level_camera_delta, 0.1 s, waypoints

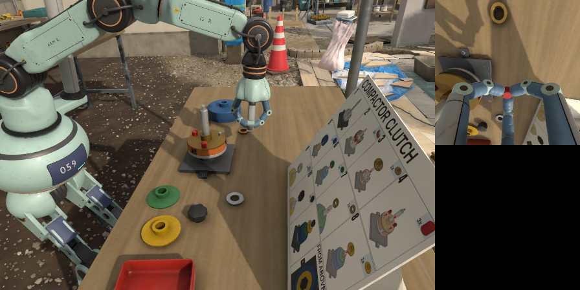R 67 395 723, -8 100 -4, 81 4 -59, 11, tips 0 -14 132, 11 6 132, -11 7 133. Base. Camera 480, -3 52 85, 100 6 0

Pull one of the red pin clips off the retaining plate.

R514567502500500499489t500502499i496500498m504497497
